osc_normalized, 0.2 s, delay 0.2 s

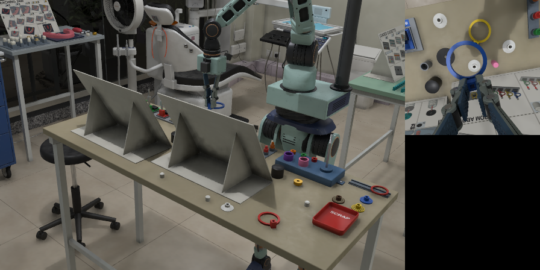R 357 -194 1056, 0 1 -100, -8 100 1, 14. Base. Camera 1665 850 1676, -70 -58 -41, -65 76 3

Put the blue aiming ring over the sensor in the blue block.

[-0.106, -0.266, -0.018, 0.004, 0.013, -0.037, 0.90, 0.000, 0.000, 0.000]
